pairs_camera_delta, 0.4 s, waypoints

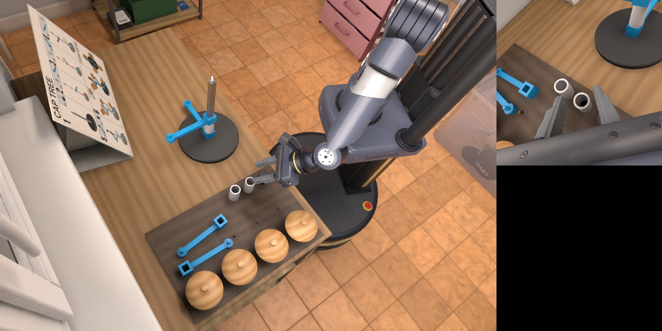R 30 19 1020, -79 22 58, 12 -87 49, 42. Base. Camera 1005, 13 -48 -87

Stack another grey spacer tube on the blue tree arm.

position x=-26 y=+34 z=+54 rotation rx=-0.2 ry=-0.7 rz=-1.5 | base forward=+0 left=+0 turn_left=+0.0
